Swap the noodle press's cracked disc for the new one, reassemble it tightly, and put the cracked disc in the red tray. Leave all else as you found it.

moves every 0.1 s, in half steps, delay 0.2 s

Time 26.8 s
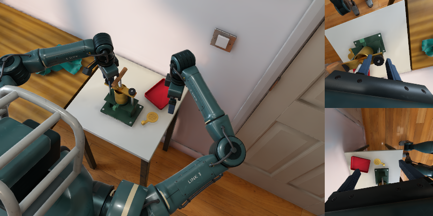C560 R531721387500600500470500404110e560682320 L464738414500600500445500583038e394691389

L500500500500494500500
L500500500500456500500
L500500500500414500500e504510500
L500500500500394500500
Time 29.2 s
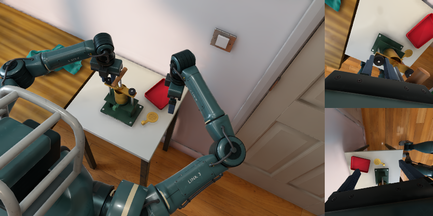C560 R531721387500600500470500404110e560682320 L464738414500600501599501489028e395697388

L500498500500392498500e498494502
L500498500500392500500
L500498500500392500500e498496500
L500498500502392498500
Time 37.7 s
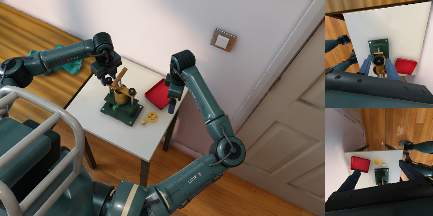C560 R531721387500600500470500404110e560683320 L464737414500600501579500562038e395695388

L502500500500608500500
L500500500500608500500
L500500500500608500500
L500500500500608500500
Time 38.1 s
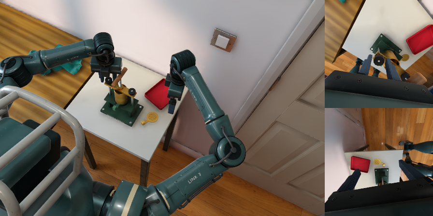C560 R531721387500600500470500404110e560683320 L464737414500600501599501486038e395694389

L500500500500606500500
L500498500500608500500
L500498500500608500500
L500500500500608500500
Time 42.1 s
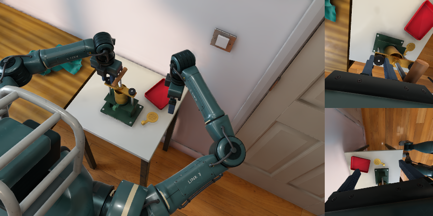C560 R531721387500600500470500404110e560683320 L464737414500600500595500468028e395693389

L500500502500390500500
L500500502502390500500
L500500502500392500500
L500500500500392500500
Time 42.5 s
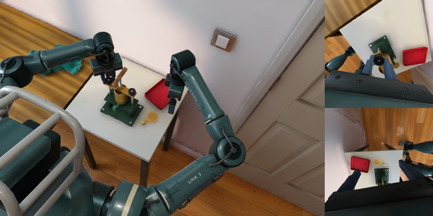C560 R531721387500600500470500404110e560683320 L464737414500600500588500548028e395694388

L500500500502392500500
L500500500500400500500
L500500500500438500500
L500500500500478500500
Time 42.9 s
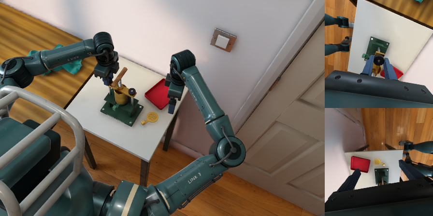C560 R531721387500600500470500404110e560683320 L464737414500600500525500597028e395695388

L500500500500496500500
hold
R500500500500502500460 L500500500500500500510
R500502500500514500460 L500500500500498500500
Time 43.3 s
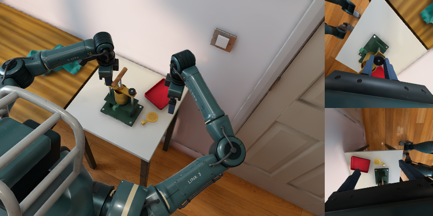C560 R531721387500600500470500404110e560683320 L464737414500600500497500600028e395696388

R500506500500526500460 L500500500500504500500
R500508500500532500460 L500500500500544500500
R500510500500536500460 L500500500500586500500
R500508500500534500466 L500500500500604500500
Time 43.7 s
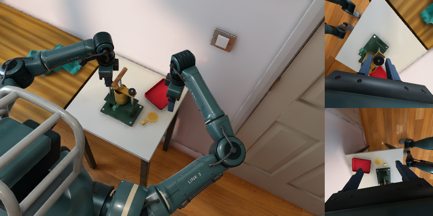C560 R531721387500600500461500408088e560683320 L464737414500600500498500600038e395696388

R500506500500528500500 L500500500500606500500
R500504500500516500500 L500498502502606500500
L498498502500608500500
L500500500500608500500
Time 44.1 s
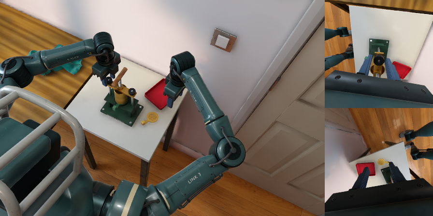C560 R531723387500600500440500420052e560683320 L464737414500600500564500577038e395695388

L500502500500608500500
L500500500500608500500
L500500500500608500500
L500500500500606500500
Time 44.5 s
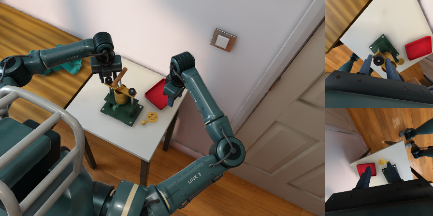C560 R531723387500600500438500422045e560684320 L464737414500600500600500506038e395693389

L500500500500606500500
L500500500500608500500
L500500500500608500500
L500500500500608500500
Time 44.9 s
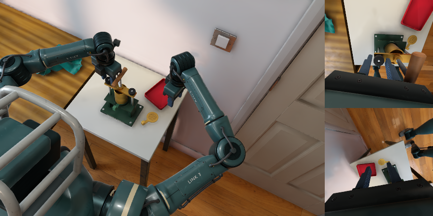C560 R531723387500600500438500422045e560684320 L464737414500600500573500432038e394692389

L500500500500608500500
L500500500500608500500
L500500500500606500500
L500500500500606500500
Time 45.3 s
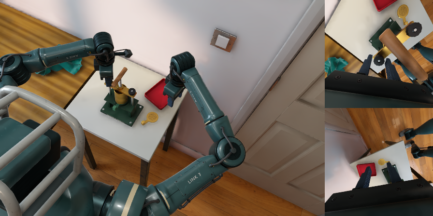C560 R531723387500600500438500422045e560684320 L464737414500600500500500400038e394691389

L500498500500608500500
L500498500500608500500
L500500500500608500500
L500500500500608500500
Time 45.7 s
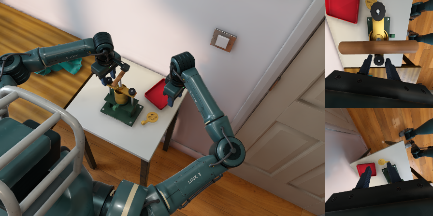C560 R531723387500600500438500422045e560684320 L464737414500600500428500431038e394690389

L500500500500608500500
L500500500500608500500
L500500500500608500500
L500500500500606500500
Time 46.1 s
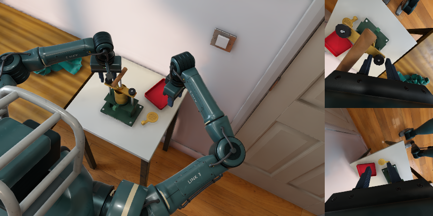C560 R531723387500600500438500422045e560684320 L464737414500600500400500506038e394689389

L500502500500600500462
L500500500502568500500
L500500500502522500500
L500498500500464502500
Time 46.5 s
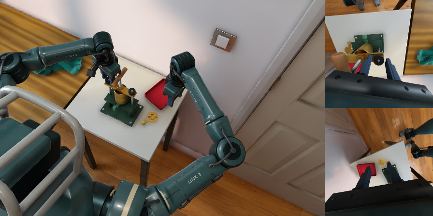C560 R531723387500600500438500422045e560684320 L464737414500600500434500575034e394689389

L500498500500416500500
L500498500500396500500
L500498500500392500500
L500498500500392500500
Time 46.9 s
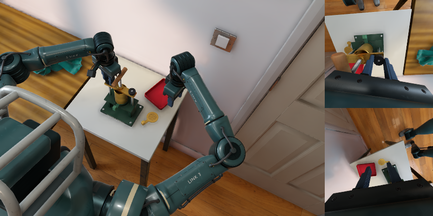C560 R531723387500600500438500422045e560684320 L464737414500600500421500561028e394689389

L500498500500392500500
L500498500500392500500
Re500498500 L500498500500392500500e502508500
L500498500500392500500
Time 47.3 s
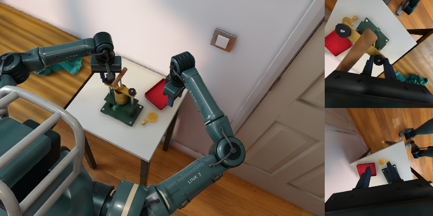C560 R531723387500600500438500422045e560684320 L464737414500600501401500484028e394689389

L500496500500392500500
L500496500500392498500
L500496500500392498500
L500496500500392500500
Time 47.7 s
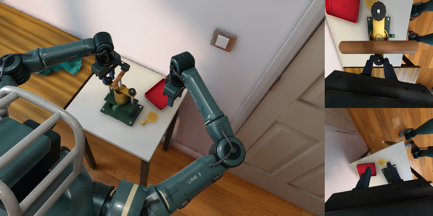C560 R531723387500600500438500422045e560683320 L464737414499600500444500417028e394691389

L500496500500390500500
L500496500500390498500
L500496500500392500500
L500496502500392500500
